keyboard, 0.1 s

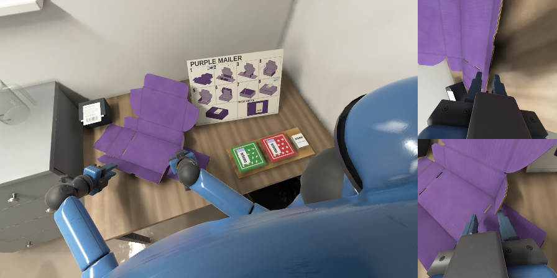R -127 778 368, -30 72 63, 91 0 42, 46. L -387 757 297, 20 72 66, -29 69 -66, 26. Base. Camera 1598, 0 87 50, 100 0 0

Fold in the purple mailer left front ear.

L> d2 r1 s2 i1 l1 z10
